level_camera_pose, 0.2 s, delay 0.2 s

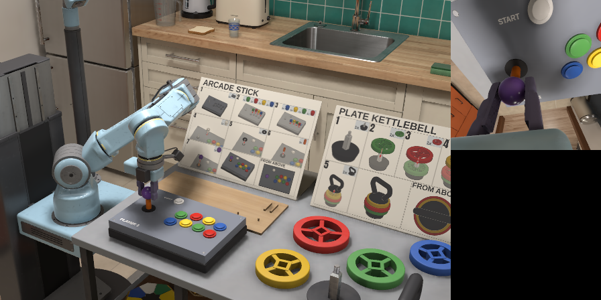R -188 807 1371, 1 100 0, 84 0 -54, 33. Camera 912, 0 44 90, 100 -1 0
R453702593501600500584500446033

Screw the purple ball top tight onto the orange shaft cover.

R453702592500600500584500446048
